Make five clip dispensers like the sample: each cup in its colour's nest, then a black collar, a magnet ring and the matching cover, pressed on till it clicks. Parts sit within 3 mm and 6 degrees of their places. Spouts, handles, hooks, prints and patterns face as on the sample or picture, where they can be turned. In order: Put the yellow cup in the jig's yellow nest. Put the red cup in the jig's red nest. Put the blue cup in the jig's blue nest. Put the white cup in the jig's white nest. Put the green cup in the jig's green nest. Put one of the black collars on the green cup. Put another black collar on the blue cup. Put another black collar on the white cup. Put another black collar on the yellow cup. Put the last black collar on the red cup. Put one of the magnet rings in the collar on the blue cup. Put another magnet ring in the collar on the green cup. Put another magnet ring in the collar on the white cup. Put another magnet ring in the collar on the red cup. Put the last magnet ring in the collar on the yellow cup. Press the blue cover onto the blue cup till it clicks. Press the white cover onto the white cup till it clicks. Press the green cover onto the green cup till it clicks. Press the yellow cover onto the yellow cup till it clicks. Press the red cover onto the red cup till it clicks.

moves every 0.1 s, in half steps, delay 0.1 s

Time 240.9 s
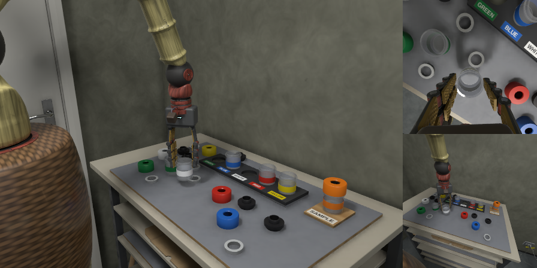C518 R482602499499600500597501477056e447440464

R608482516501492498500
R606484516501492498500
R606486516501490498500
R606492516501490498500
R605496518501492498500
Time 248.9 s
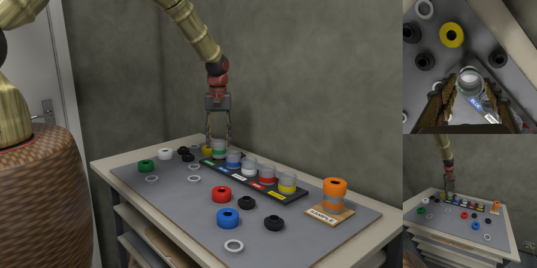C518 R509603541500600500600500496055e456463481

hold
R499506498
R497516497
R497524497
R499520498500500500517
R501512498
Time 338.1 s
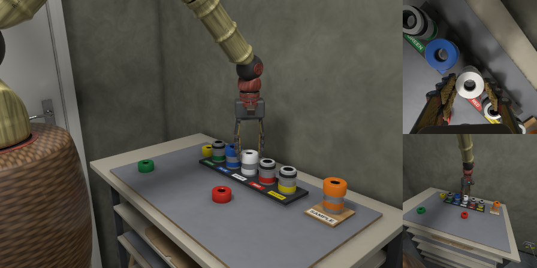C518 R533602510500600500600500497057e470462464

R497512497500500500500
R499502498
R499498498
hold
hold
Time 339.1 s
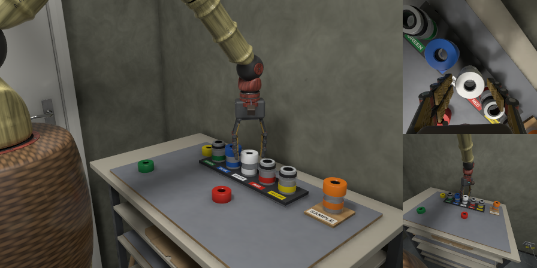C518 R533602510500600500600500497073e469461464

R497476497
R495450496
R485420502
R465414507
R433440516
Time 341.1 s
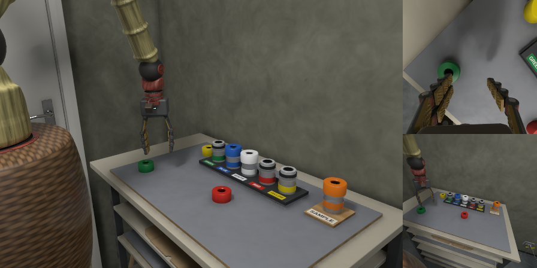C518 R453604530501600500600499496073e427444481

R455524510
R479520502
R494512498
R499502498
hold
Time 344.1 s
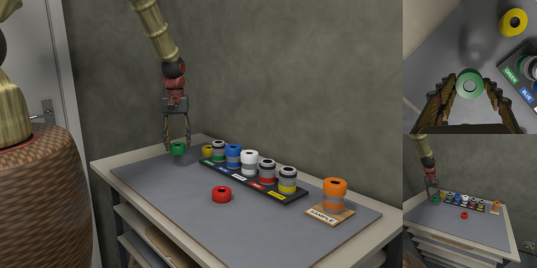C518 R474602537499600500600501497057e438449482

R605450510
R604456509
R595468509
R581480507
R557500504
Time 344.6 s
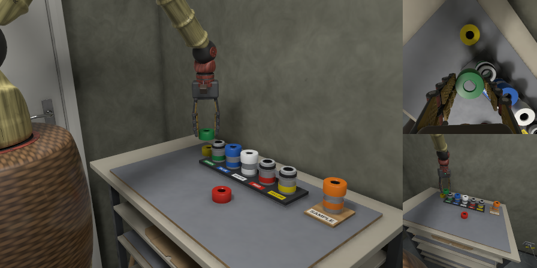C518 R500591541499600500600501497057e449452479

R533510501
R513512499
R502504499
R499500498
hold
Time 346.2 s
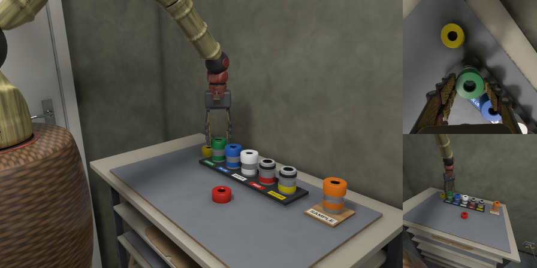C518 R509601542500600499600500497057e456463481

R497516497
R497520495
R497522495
R497520495500500500516
R497510495
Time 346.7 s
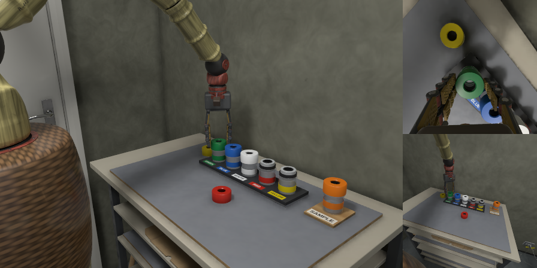C518 R509602542500600500600500497057e456464482

R499500498
R499498498
hold
hold
hold
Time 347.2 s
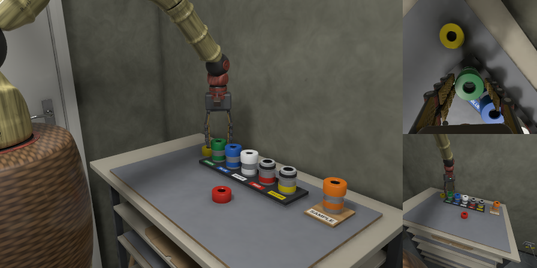C518 R509603542499600499600501497066e456464482

hold
R499494496
hold
hold
hold
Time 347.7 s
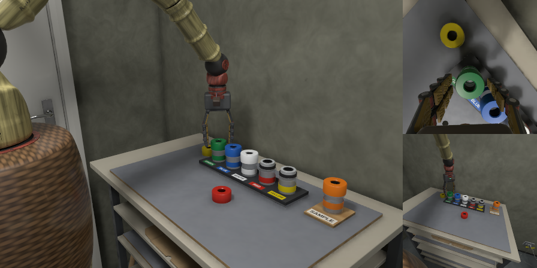C518 R509602542500600500600500497073e456463481

hold
hold
R499496496
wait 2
R499476498
R498458501
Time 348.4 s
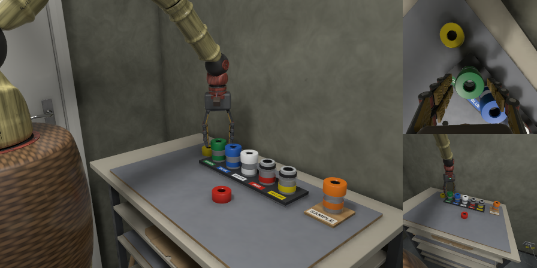C518 R509602542500600500600500497073e456463481

R493438519
R485442537
R478474562
R474520576
R473556578
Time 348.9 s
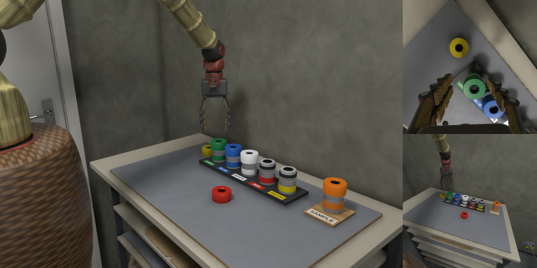C518 R506592551500600500600500497073e452459483

R477564572
R481558557
R484550541
R490534522
R493522510
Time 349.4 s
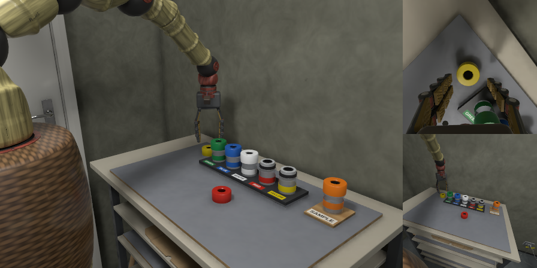C518 R501608567500600499600500497073e451478494

R499508504
hold
hold
hold
hold
R497514495
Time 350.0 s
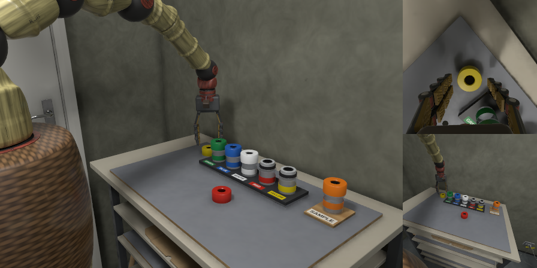C518 R500610568500600500600500497073e450481495

R498530493
R498536493
R501524498502500501475
R501514498
R499508496
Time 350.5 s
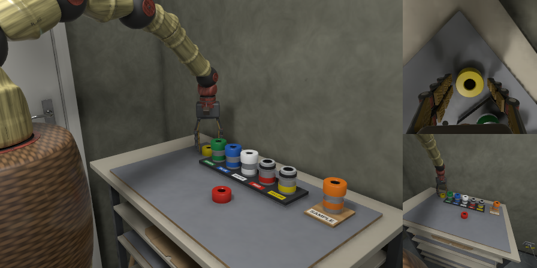C518 R500617568499600500600500497073e451486496

hold
hold
hold
hold
hold
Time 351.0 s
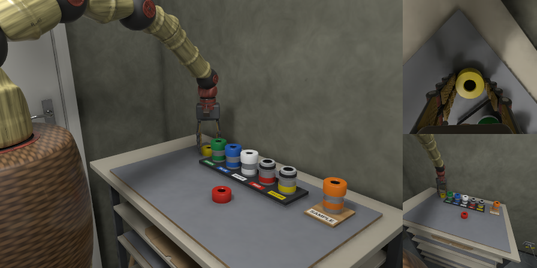C518 R500618568500600500600500497057e451487496

hold
R499474496
R500450494
R505416489
R509398476
R522390460
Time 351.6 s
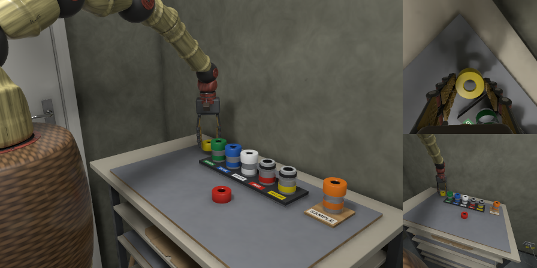C518 R501610567500600500600500497057e451480494

R531396442
R544416425
R553436411
R560462399
R561478395498500499500
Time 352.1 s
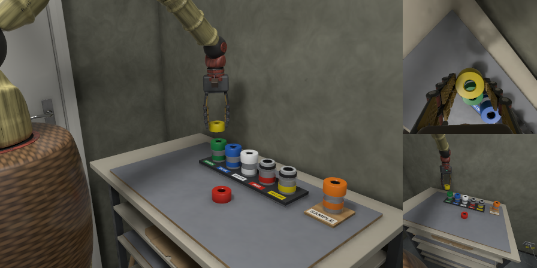C518 R510588553500600501600500497057e453460483

R562492393
R563498395
R564502394
R562502393
R562502393
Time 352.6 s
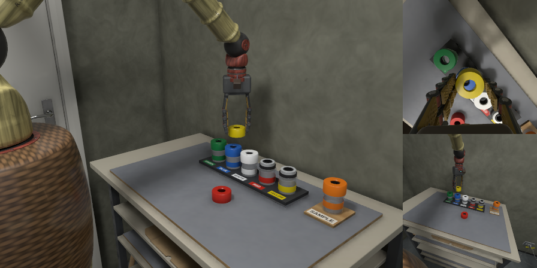C518 R526586527499600500600501497057e462454470

R562504393
R564504394
R563504395
R561506395
R558508398
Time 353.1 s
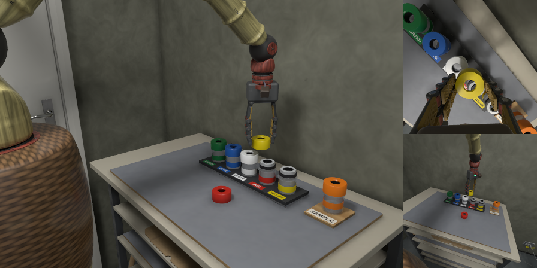C518 R543588501499600501600501497057e471454456

R553510409
R545510423
R531512444
R519512464
R509508484
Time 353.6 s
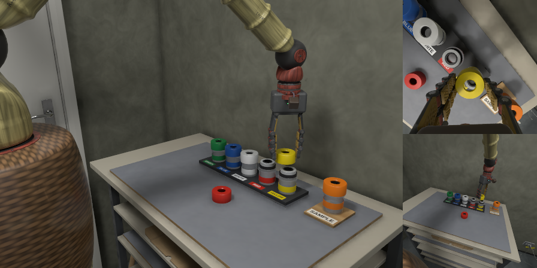C518 R556591480499600501600501497057e479458446

R502502494
hold
hold
hold
hold
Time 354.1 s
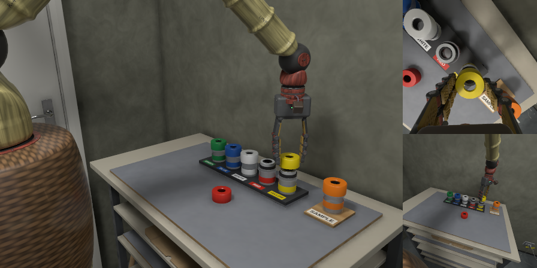C518 R558593478500600500600500497057e480459445

hold
R495496503
R494496505
hold
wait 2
R496506499
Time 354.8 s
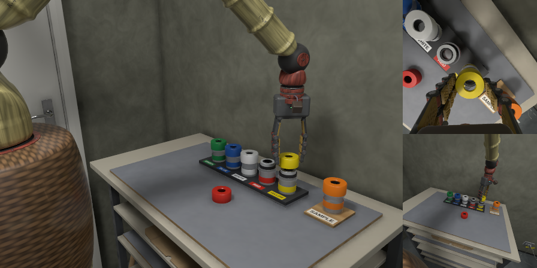C518 R557593479500600500600500497057e480459445

R497516497
R497528497
R498532499
R496530501
R496524501
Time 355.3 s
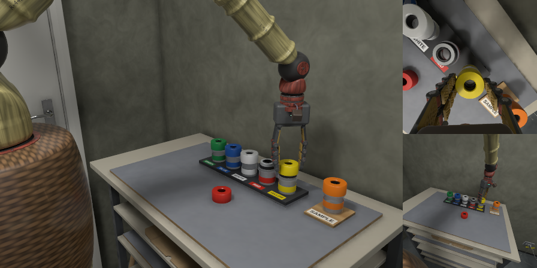C518 R557599478499600500600501497057e481463446

R496518499
R496516499
R496518499
R494522498
hold
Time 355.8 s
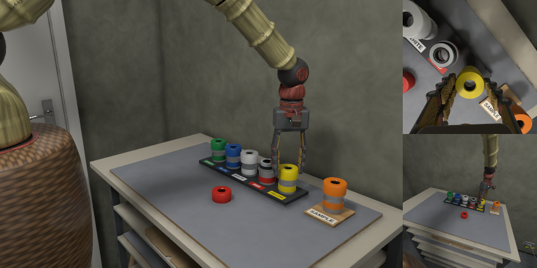C518 R557602478500600500600501497057e482466446

R494522498498500499516
R496512499
R497500497
R497498497
hold
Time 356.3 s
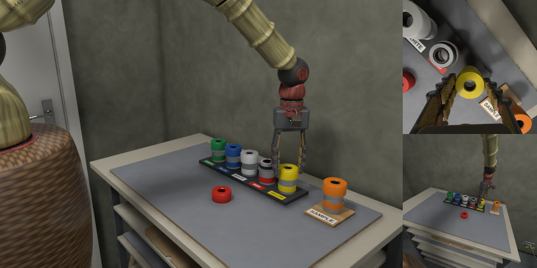C518 R557602478499600500600501497057e482466446

R497498497501500498500
hold
hold
hold
hold
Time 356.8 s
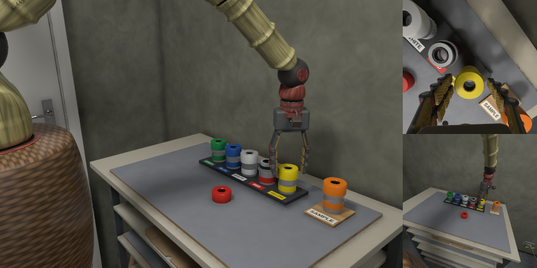C518 R557603478500600500600500497073e482465446

R496496501
hold
hold
R498476499
R496454499
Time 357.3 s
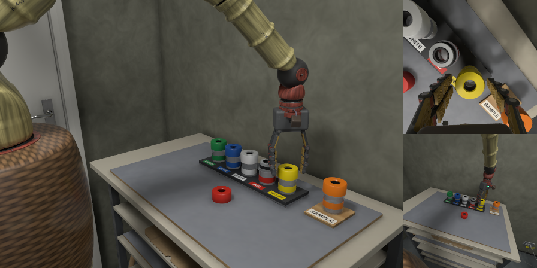C518 R557602478500600500600500497073e482465446

R488426499
R468422497
R440446499
R411488499
R397524497
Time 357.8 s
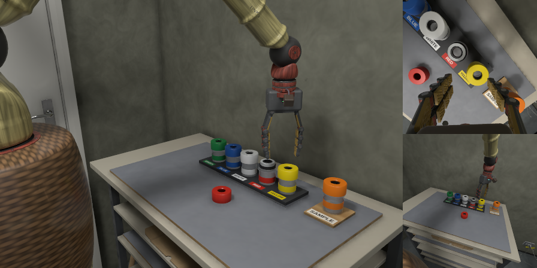C518 R549589478500600500600500497073e475452444

R399536498
R401544498
R401544497
R399542496
R403540497
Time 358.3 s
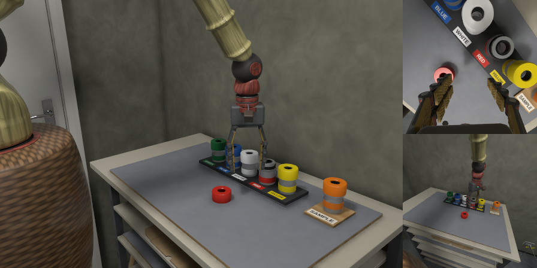C518 R524599477500600500600500497073e467446446

R418540497
R437540496
R461532497
R480522498
R492510498
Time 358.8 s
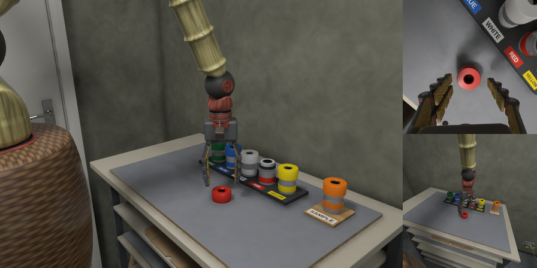C518 R508609476500600500600500497073e463447450

hold
hold
hold
hold
hold
R501498498
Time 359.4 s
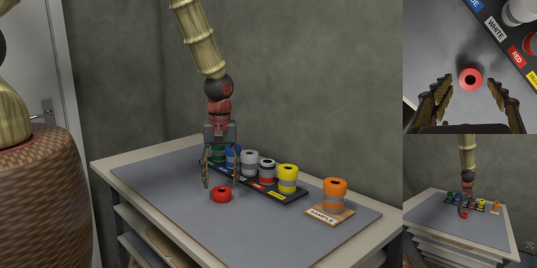C518 R508610476500600500600500497073e463448450

R501498496
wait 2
R498496499
hold
R498506499
R498524499
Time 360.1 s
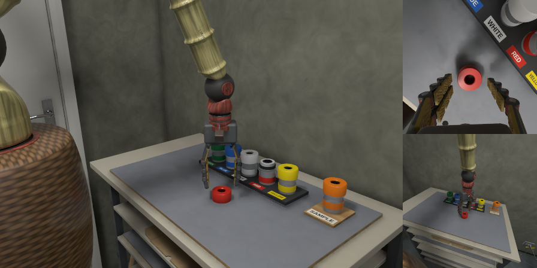C518 R508610476500600500600500497073e463448450

R498534499
R500530500
R502518499502500499475
R497512497
R497506497500500500500
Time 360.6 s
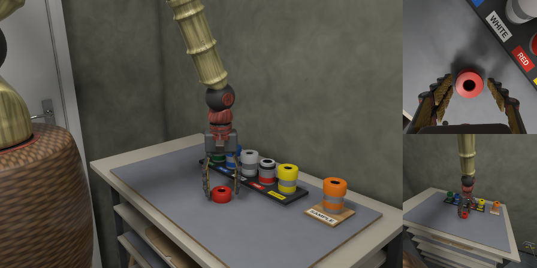C518 R508617476500600500600500497073e466454451

hold
hold
hold
hold
hold
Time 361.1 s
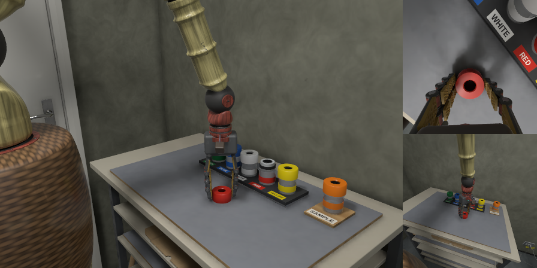C518 R508618476500600500600500497058e466455452

hold
R502480501
R508460502
R526438512
R541430518
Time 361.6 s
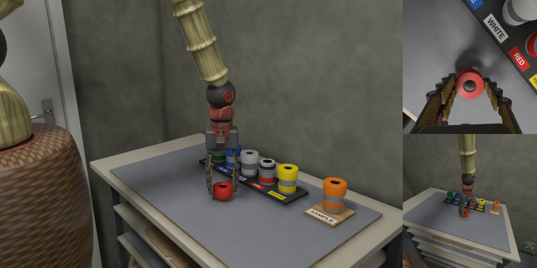C518 R509613477500600500600500497057e465452451

R559428525
R566432530
R574438534
R577442535
R579448535
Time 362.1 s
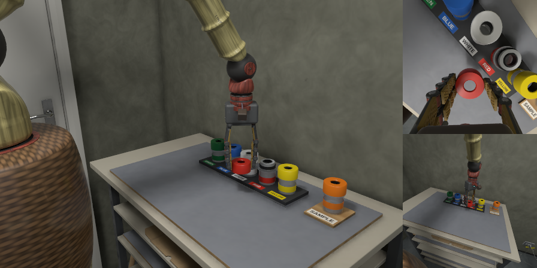C518 R525597484499600500600501497057e465447450

R577454535
R572470531
R563486526
R541504518
R522514510
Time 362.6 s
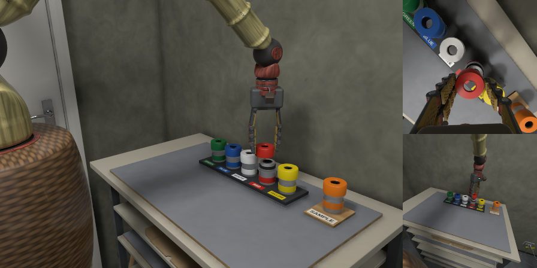C518 R544590493499600500600501497057e471453453

R506514502
R500504500
hold
hold
R498498499
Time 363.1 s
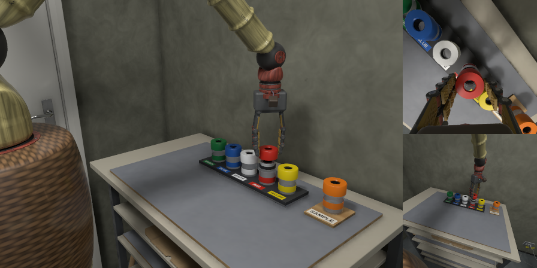C518 R545593494500600500600500497057e473456454

Re511506505
R496500499
hold
hold
hold
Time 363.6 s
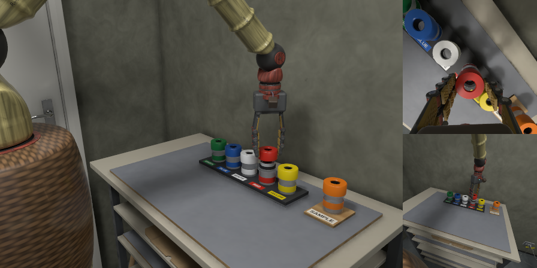C518 R545593494500600500600500497057e474456454

hold
R499504498
R499514498
R499526498
R498532499
R498530499
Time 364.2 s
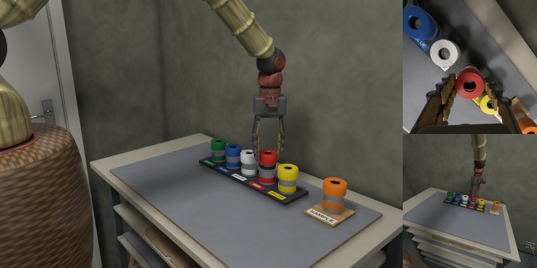C518 R545597494499600500600501497057e475458454

R498524499
R497520497
R495516496
R495518496
R495522496
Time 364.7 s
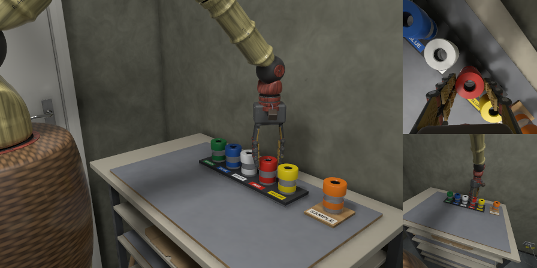C518 R545602494500600500600500497057e476462455

R495522496
R495520496500500500516
R497510497
R497500497
R499494498
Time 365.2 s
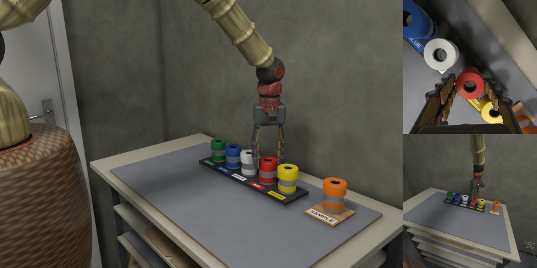C518 R545603494499600500600501497061e477463455

hold
R493488496
hold
hold
hold
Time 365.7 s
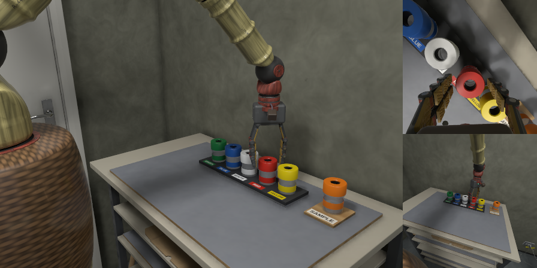C518 R545602494500600500600500497073e476461455

hold
hold
hold
hold
hold
hold
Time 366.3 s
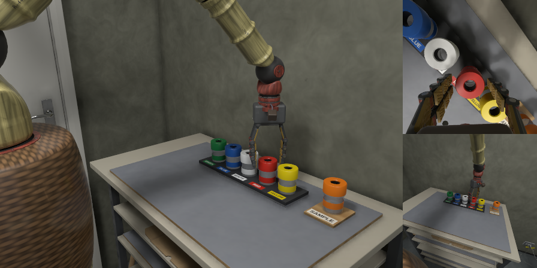C518 R545602494500600500600500497073e476462455

R499496498
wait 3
R498476499
R496452499
R493420496
R483406487
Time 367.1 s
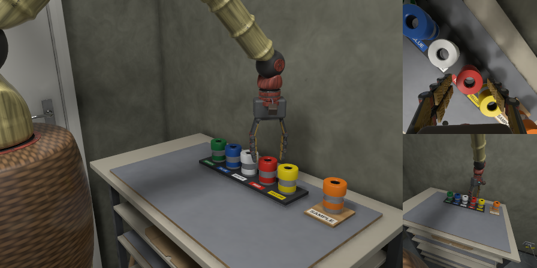C518 R545596494500600500600500497073e475459454

R464402473
R443414459
R426434445
R421448442
R424462445
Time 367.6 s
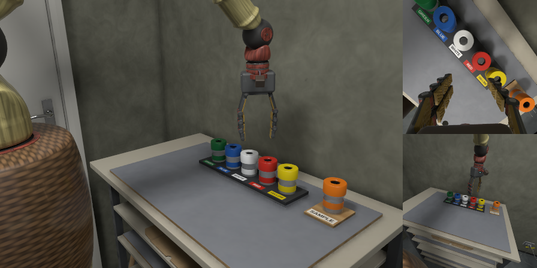C518 R533576485501600501600499497073e464438447

R438468455
R457480469
R473486480
R486494490
hold
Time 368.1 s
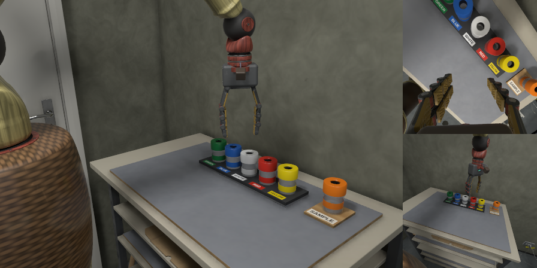C518 R522570476501600500600499497074e454427441

R497498497
hold
hold
hold
hold
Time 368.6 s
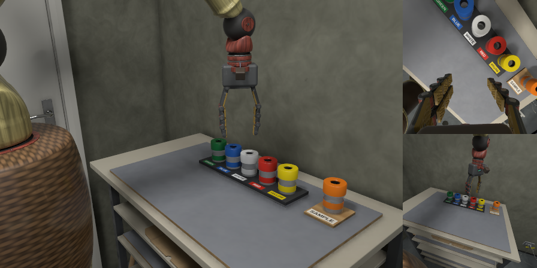C518 R521570476500600500600500497073e454427440

hold
hold
hold
hold
hold
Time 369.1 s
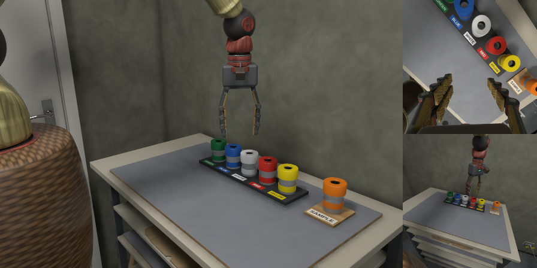C518 R521570476500600500600500497073e454427440

hold
hold
hold
hold
hold
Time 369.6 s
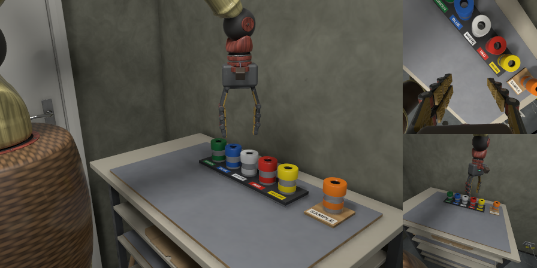C518 R521570476500600500600500497073e454427440

done
